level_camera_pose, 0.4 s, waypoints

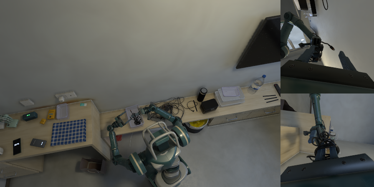R -186 1647 710, -93 9 -36, 4 -94 -35, 14. L -239 1693 735, 82 -16 55, -58 -29 76, 80. Base. Camera 1998, -6 86 50, 100 7 0
R453912427407509464504406465014 L440923434582484555442471576080 B500500500

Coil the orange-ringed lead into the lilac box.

R453912428407509464504406465000 L444922437581483556442470576080
